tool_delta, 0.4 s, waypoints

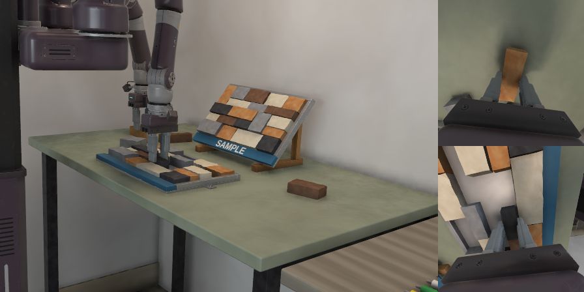R -154 370 1493, 0 100 0, -78 -1 -63, 28. L -262 372 1948, 0 100 0, 77 0 63, 38. Base. Camera 413, 1 22 98, 100 -5 0

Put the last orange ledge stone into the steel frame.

R500502501500500500514 L500500500500500500489 B500500500
